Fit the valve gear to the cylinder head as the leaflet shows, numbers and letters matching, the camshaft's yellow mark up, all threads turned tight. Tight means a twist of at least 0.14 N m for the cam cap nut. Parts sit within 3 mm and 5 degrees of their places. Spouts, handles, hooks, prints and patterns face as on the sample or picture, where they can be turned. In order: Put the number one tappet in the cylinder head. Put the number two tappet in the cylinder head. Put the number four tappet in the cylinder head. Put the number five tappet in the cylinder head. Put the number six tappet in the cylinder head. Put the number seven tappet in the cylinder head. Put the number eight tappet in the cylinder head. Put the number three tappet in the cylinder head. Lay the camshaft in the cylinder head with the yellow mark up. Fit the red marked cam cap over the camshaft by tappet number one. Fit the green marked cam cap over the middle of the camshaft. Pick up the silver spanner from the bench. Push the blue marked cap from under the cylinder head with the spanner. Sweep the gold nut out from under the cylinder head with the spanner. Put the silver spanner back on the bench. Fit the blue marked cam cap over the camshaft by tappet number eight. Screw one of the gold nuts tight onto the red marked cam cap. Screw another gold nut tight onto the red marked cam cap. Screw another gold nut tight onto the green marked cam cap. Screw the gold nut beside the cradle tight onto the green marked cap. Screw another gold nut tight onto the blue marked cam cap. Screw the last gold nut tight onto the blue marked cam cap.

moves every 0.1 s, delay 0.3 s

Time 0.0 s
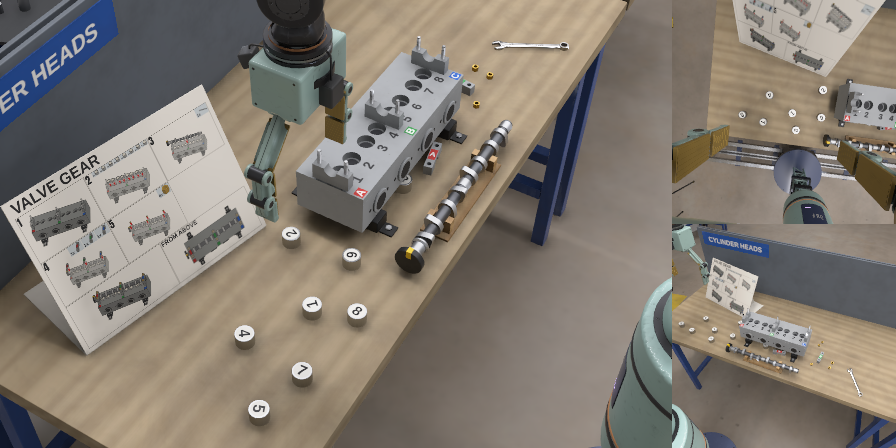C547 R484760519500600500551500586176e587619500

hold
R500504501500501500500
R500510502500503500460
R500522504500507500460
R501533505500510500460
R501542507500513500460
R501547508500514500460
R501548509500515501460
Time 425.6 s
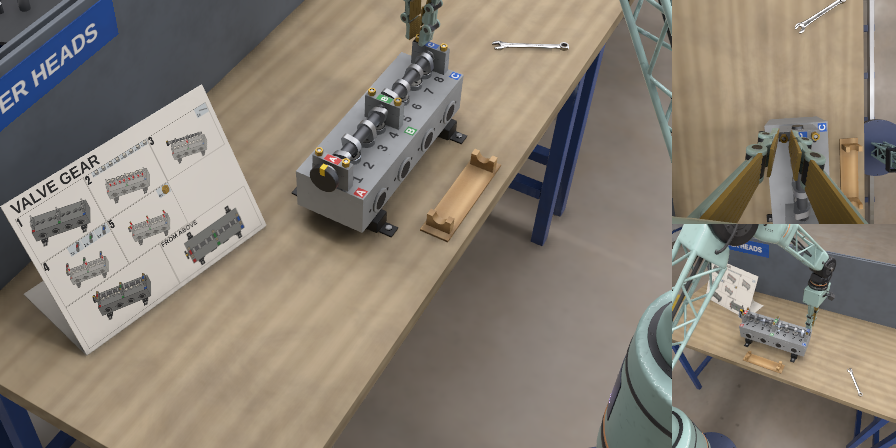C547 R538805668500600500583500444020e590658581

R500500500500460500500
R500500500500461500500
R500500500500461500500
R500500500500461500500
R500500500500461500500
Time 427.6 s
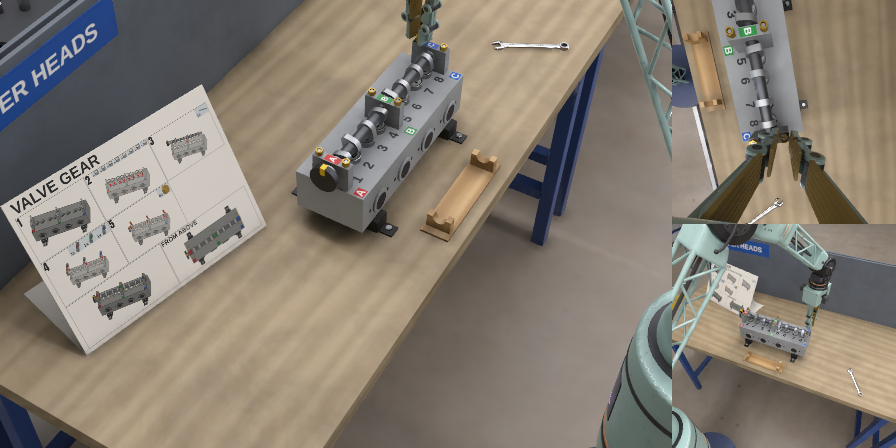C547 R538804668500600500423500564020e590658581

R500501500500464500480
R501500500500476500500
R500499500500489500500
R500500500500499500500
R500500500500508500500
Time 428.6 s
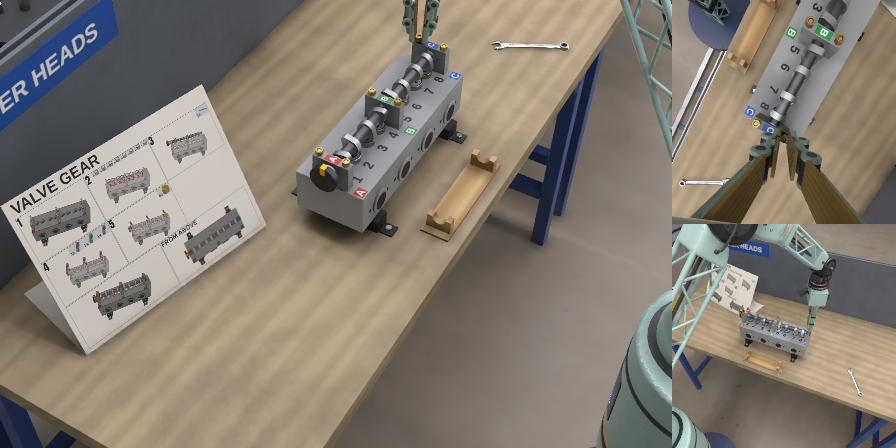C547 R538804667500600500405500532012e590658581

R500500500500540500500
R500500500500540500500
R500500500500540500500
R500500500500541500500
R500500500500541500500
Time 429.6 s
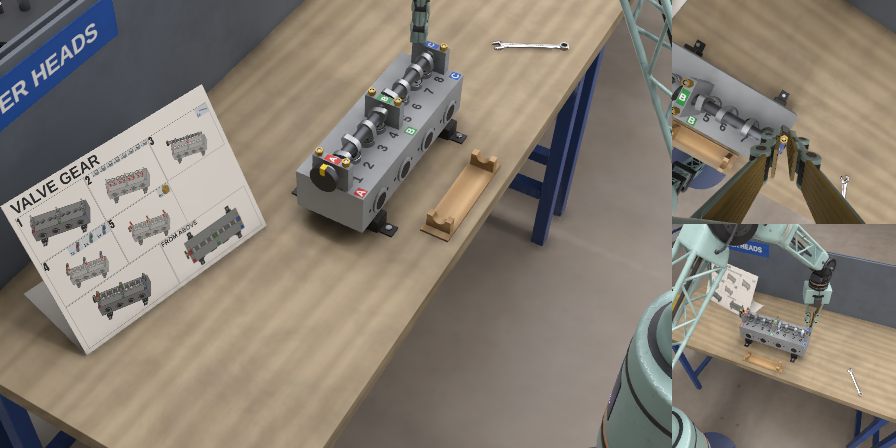C547 R538804668500600500530500595011e590658581

R500500500500540500500
R500500500500540500500
R500500500500540500500
R500500500500540500500
R500500500500540500500
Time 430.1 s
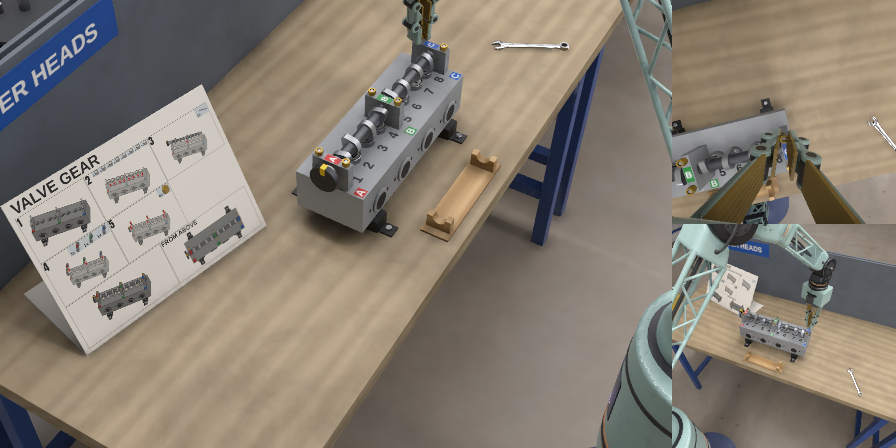C547 R538804668500600500588500548011e590658581

R500500500500540500500
R500500500500540500500
R500500500500540501500
R500500500500540501500
R500500500500541500500
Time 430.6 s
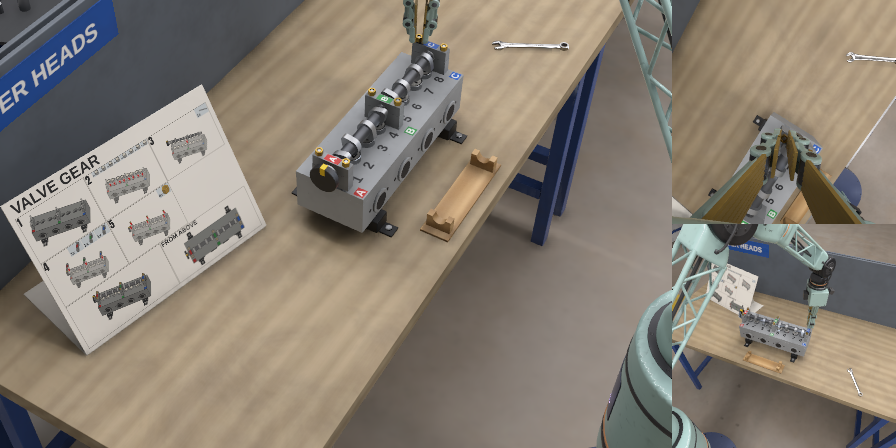C547 R538804668500600500596500473011e590658581

R500500500500540500500
R500500500500540500500
R500500500500540501500
R500500500500540501500
R500500500500540500500
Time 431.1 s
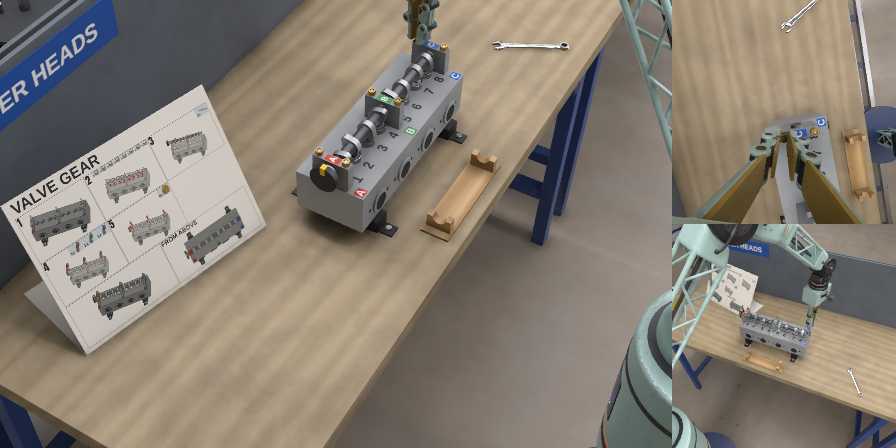C547 R538804668500600500550500414011e590658581

R500500500500540500500
R500500500500540500500
R500500500500540500500
R500500500500531500500
R500500500500515500500
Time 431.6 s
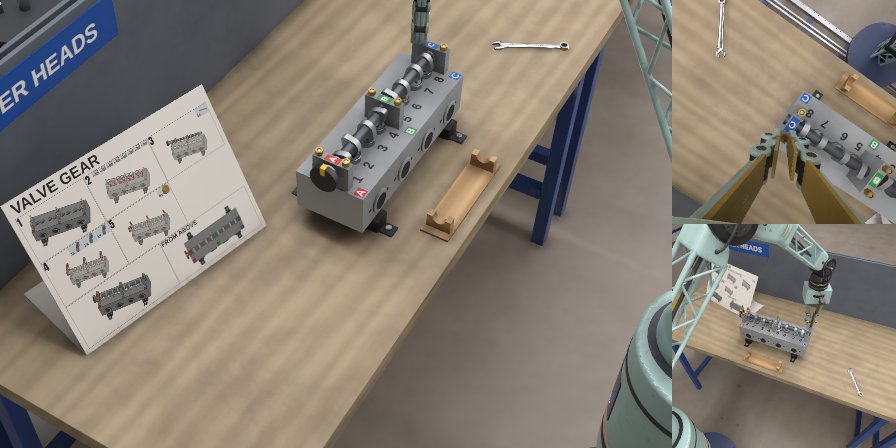C547 R538805668500600500476500403011e590658581

hold
hold
R500500500500497500510
R500500500500492500508
R500500500500479500500
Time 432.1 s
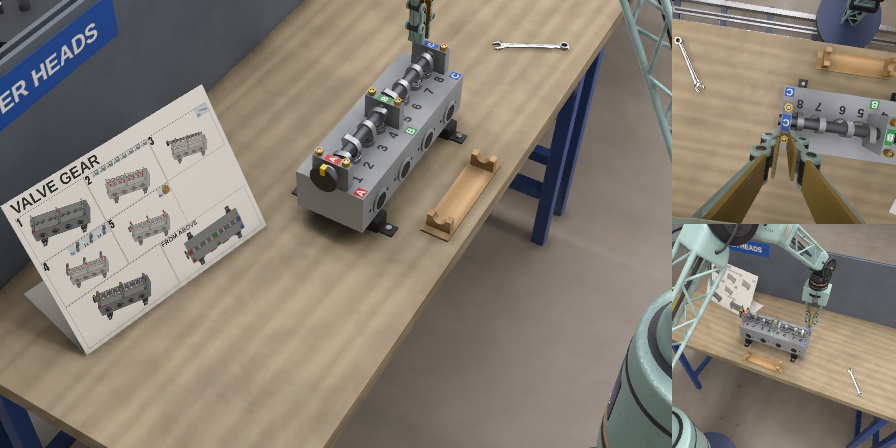C547 R538805668500600500449500414011e590658581

R500500500500466500500
R500500500500460500500
R500500500500460500500
R500500500500460500500
R500500500500460500500
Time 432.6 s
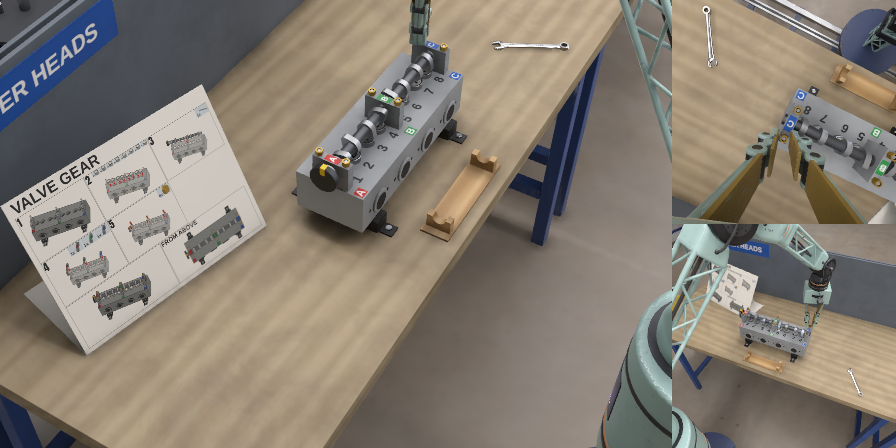C547 R538805668500600500493500400020e590658581

R500500500500460500500
R500500500500461500500
R500500500500460500500
R500500500500460500500
R500500500500460500500
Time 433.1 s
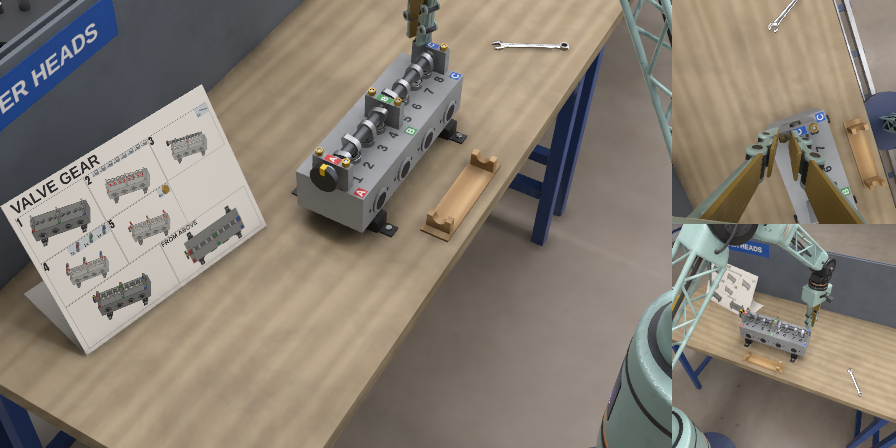C547 R538804668500600500564500423020e590658581

R500500500500461500500
R500500500500461500500
R500500500500461500500
R500500500500460500500
R500500500500460500500
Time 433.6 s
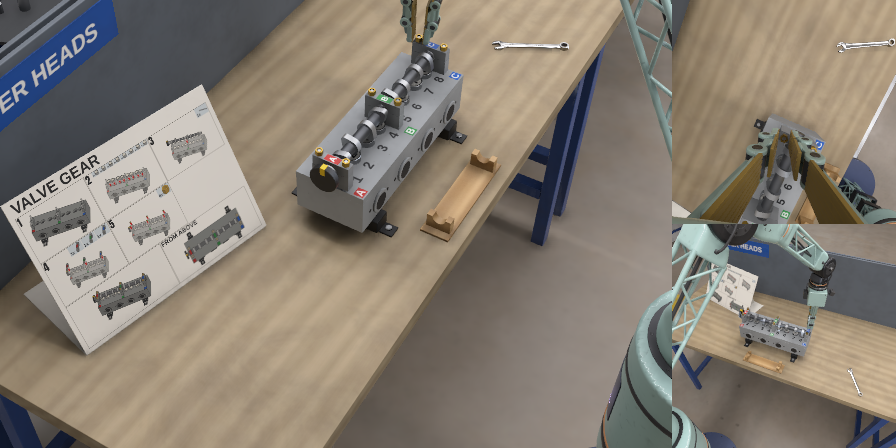C547 R538804668500600500598500481020e590658581

R500500500500460499500
R500500500500460499500
R500500500500460500500
R500500500500460500500
R500500500500461500500
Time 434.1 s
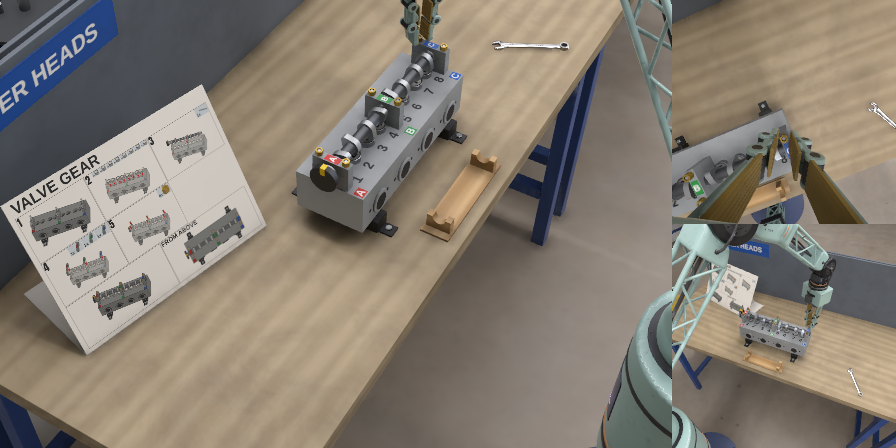C547 R538804667500600500579500561020e590658581

R500500500500461500500
R501500500500460500500
R500500500500460500500
R500500500500460500500
R500499500500460500500
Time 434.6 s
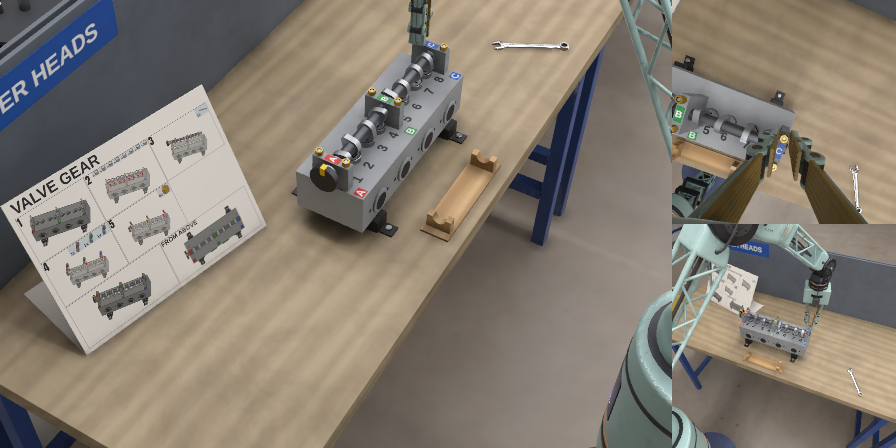C547 R538804667500600500515500599020e590658581

R500499500500461500500
R500500500500461500500
R500501500500460500500
R500500500500460500500
R500500500500461500500
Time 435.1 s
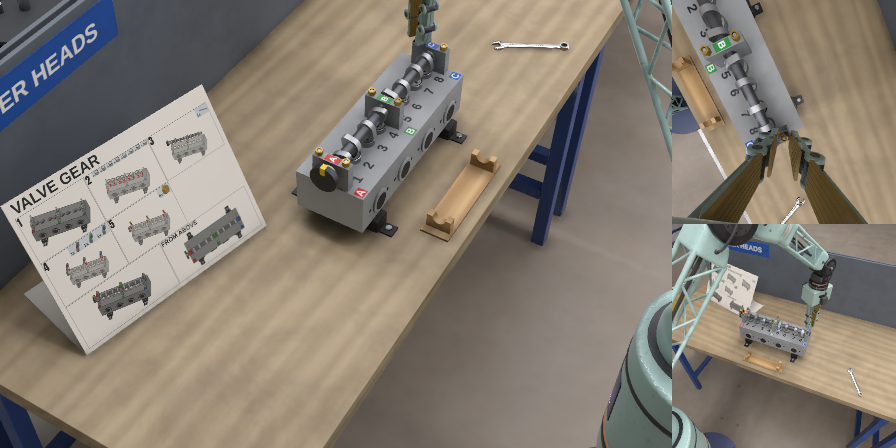C547 R538804667500600500449500586020e590658581

R500500500500461500500
R500500500500460500500
R500500500500466500480
R500500500500480500500
R500500500500493500500
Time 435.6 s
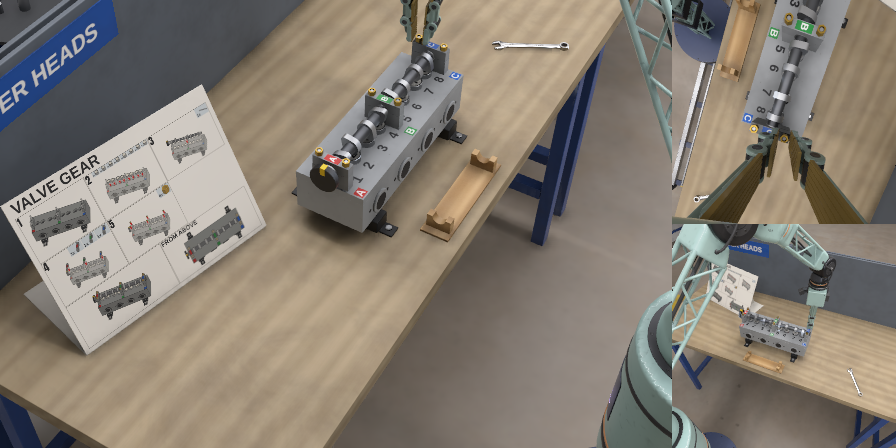C547 R538804667500600500402500520020e590658581

R500500500500502500500
R500500500500513500500
R500500500500527500500
R500500500500537500500
R500500500500540500500
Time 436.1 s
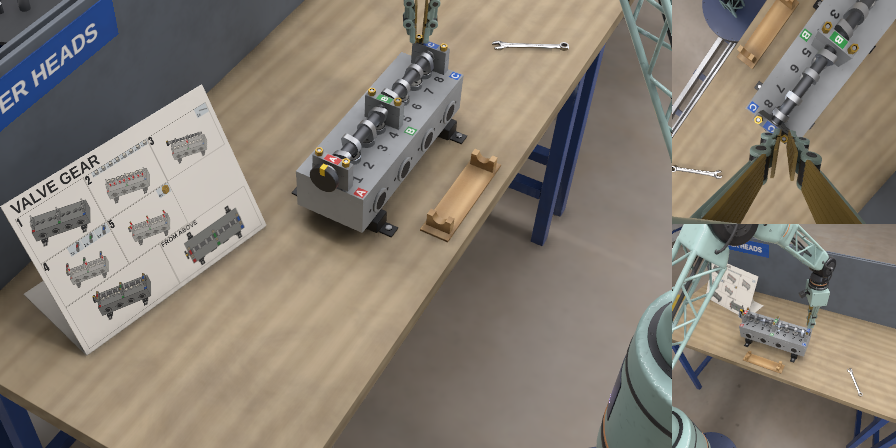C547 R538804667500600500400500510011e590658581

R500500500500540500500
R500500500500540500500
R500500500500540500500
R500500500500540500500
R500500500500540500500
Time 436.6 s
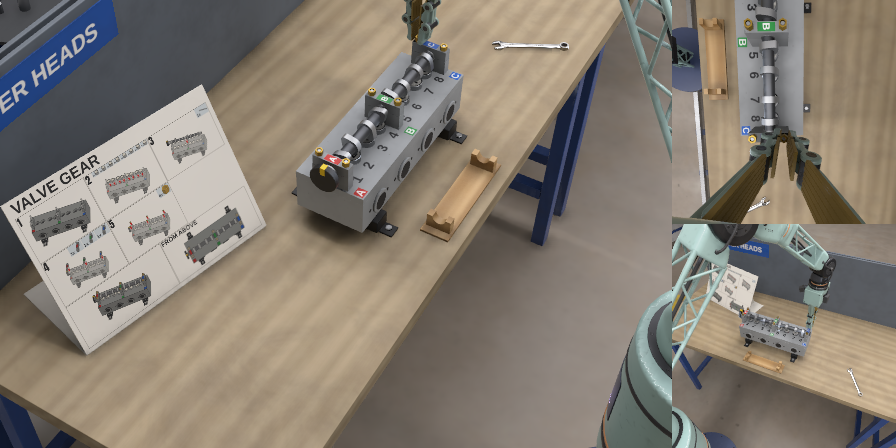C547 R538804667500600500433500574011e590658581

R500500500500540500500
R500500500500541500500
R500500500500541500500
R500500500500540500500
R500500500500540500500
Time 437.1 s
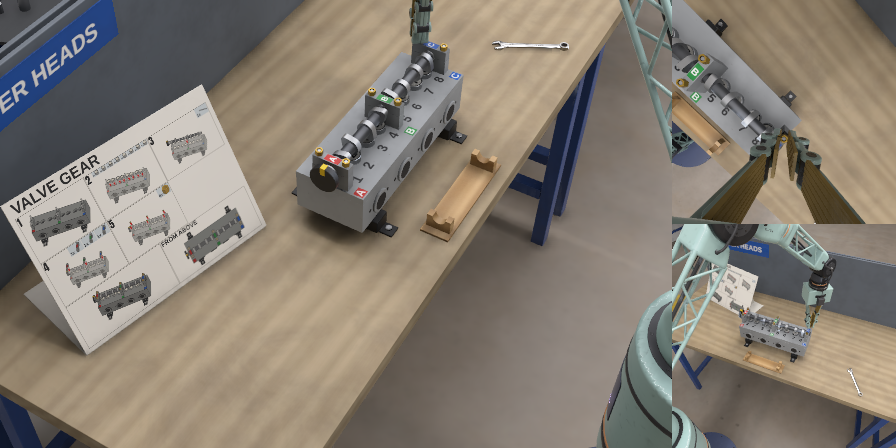C547 R538804668500600500504500600011e590658582

R500500500500540500500
R500500500500540500500
R500500500500541500500
R500500500500541500500
R500500500500540500500
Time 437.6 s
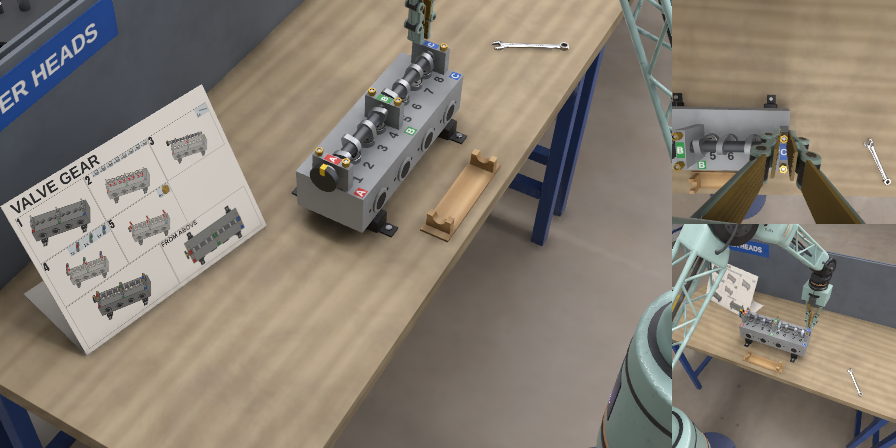C547 R538804668500600500572500569011e590658582

R500500500500540500500
R500500500500540500500
R500500500500540500500
R500500500500540500500
R500500500500541500500
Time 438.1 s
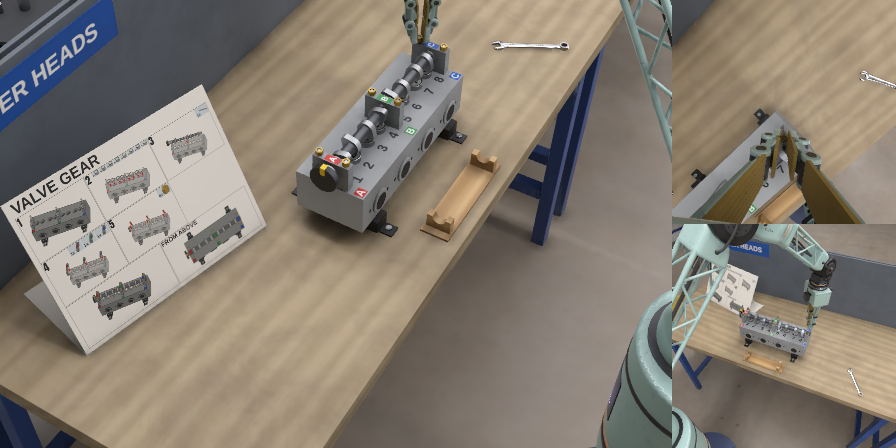C547 R538805668500600500600500498011e590658582

R500500500500540500500
R500500500500540500500
R500500500500540500500
R500500500500540500500
R500500500500541500500
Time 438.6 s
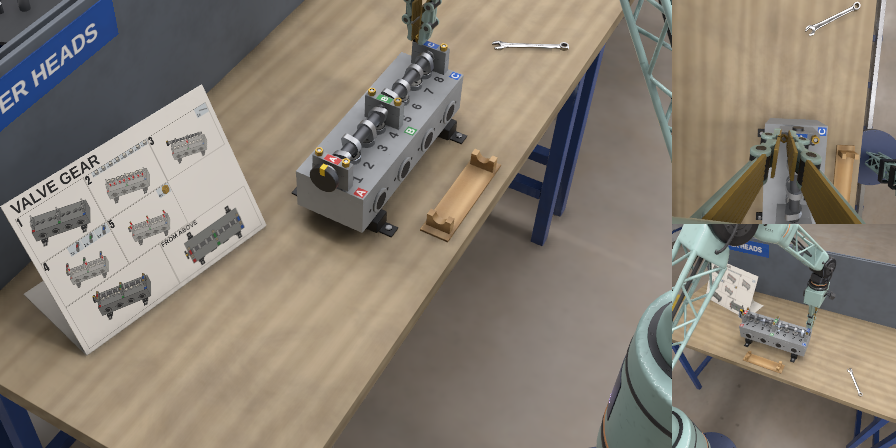C547 R538805668500600500570500429011e590658581

R500500500500541500500
R500500500500540500500
R500500500500540500500
R500500500500533500500
R500500500500518500500
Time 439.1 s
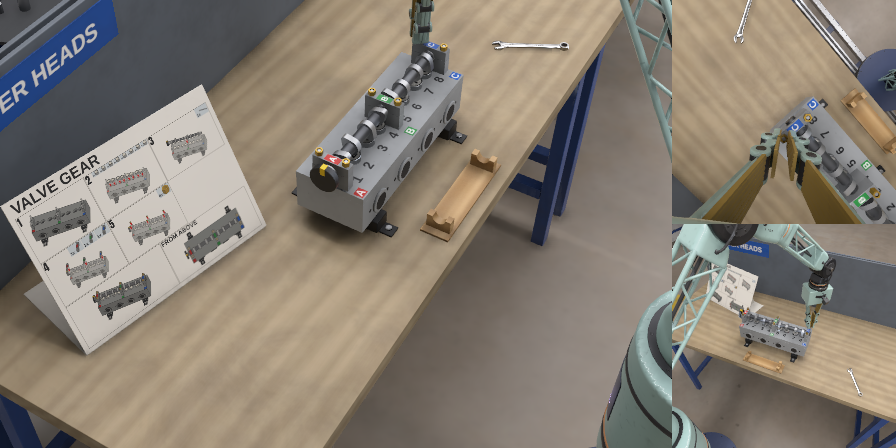C547 R538805668500600500501500400011e590658581

hold
hold
R500500500500501500510
hold
hold
hold
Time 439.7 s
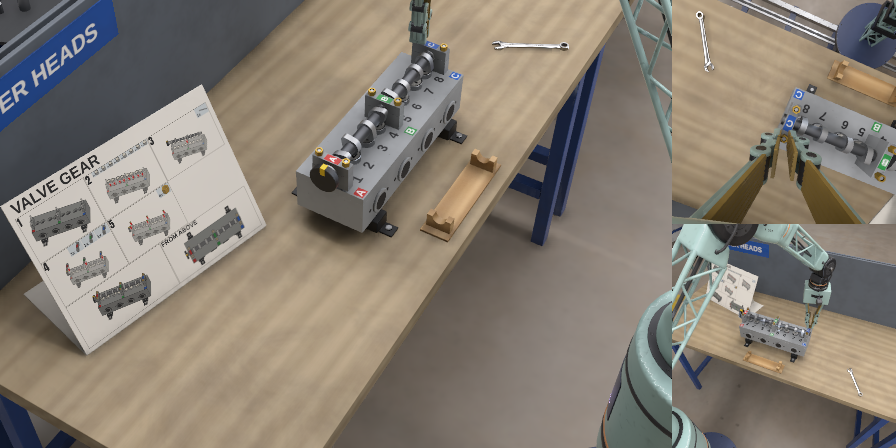C547 R538805668500600500472500404011e590658581

hold
hold
R500494500
R500487500500500500538
R500477500
R500469500
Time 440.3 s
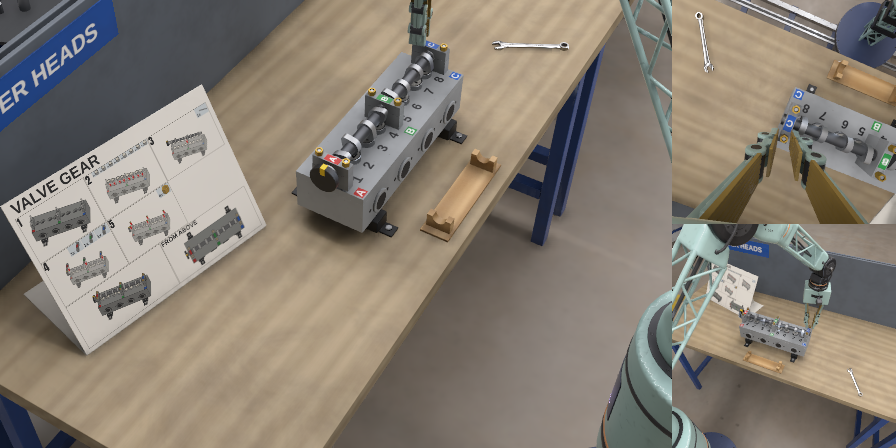C547 R538804667500600500471500404022e590658581

R500462500
R500460500
R500463500
R500466500
R500475500
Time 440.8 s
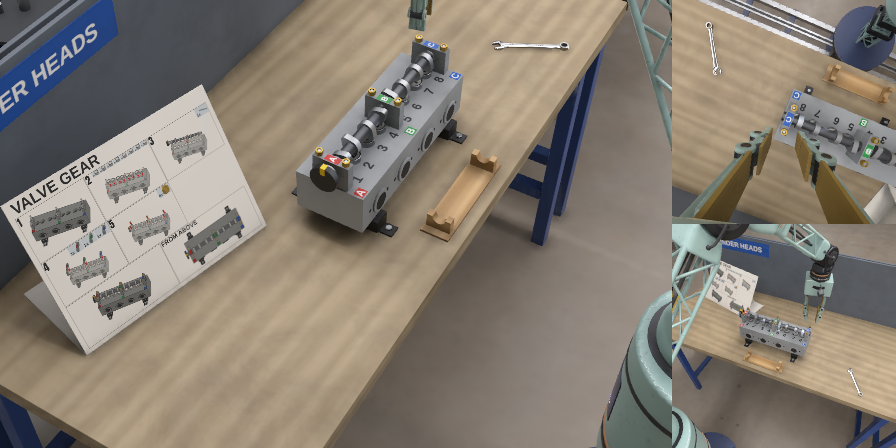C547 R538791667500600501471501404050e593653577

R500485500
R500493500
hold
hold
hold
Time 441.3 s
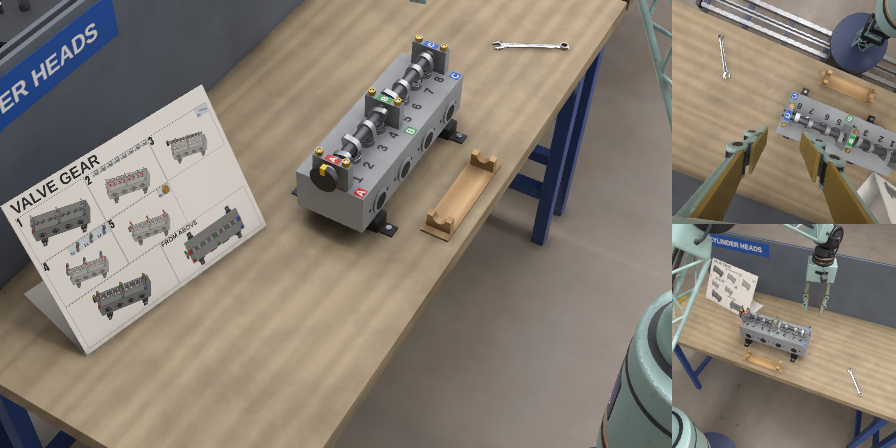C547 R538775667500600500471500404060e596649572

R500500500
hold
hold
hold
hold
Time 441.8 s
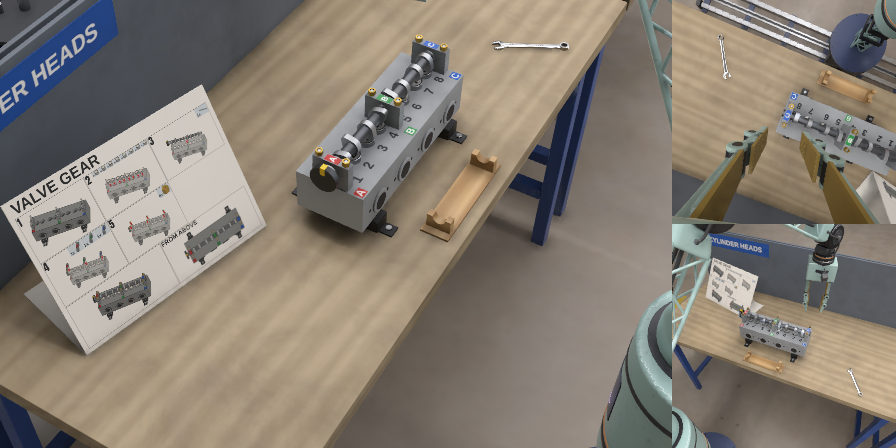C547 R538774667500600500471500404060e596650572

hold
hold
hold
hold
hold
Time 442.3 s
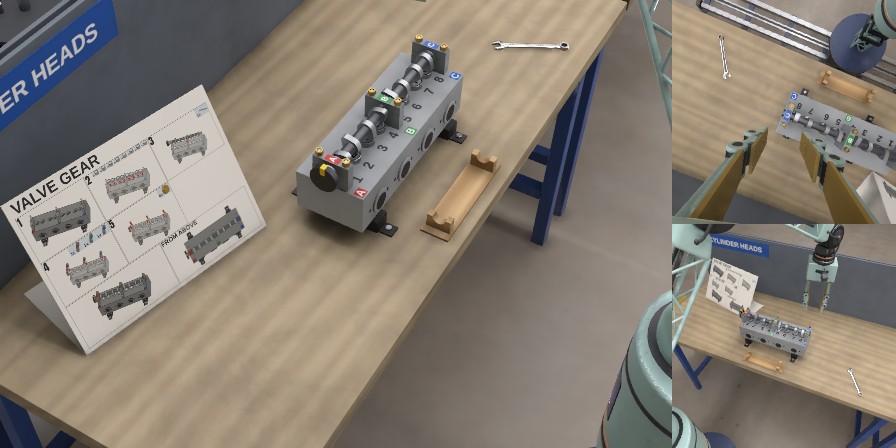C547 R538775667500600500471500404060e596650572

done
